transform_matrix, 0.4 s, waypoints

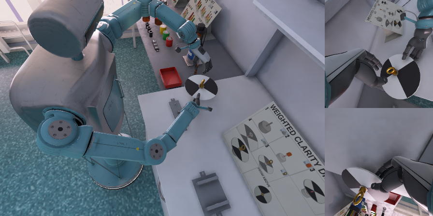R 553 187 55, 30 95 -5, -1 -4 -100, 22, tips 15 28 125, 21 65 125, 4 65 125. L 543 285 180, 11 6 -99, -88 47 -7, 34, tips 15 -22 124, 21 -71 125, 4 -71 125. Base. Camera 346 -426 825, 1 56 -83, 100 7 5
right matrix: 0.954 -0.013 0.301 0.553 -0.301 -0.044 0.953 0.187 0.001 -0.999 -0.046 0.055; gripper: 0.022; thumb: 0.015 0.028 0.125; index: 0.021 0.065 0.125; middle: 0.004 0.065 0.125
left matrix: -0.465 -0.879 0.110 0.543 -0.879 0.473 0.062 0.285 -0.106 -0.068 -0.992 0.180; gripper: 0.034; thumb: 0.015 -0.022 0.124; index: 0.021 -0.071 0.125; middle: 0.004 -0.071 0.125
base: 0.000 0.000 0.000

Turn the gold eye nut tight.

right matrix: 0.957 -0.020 0.290 0.537 -0.288 -0.204 0.936 0.140 0.040 -0.979 -0.201 0.066; gripper: 0.023; thumb: 0.015 0.028 0.124; middle: 0.003 0.065 0.125
left matrix: -0.300 -0.908 0.291 0.517 -0.944 0.327 0.047 0.296 -0.138 -0.261 -0.955 0.202; thumb: 0.014 -0.022 0.124; index: 0.021 -0.070 0.125
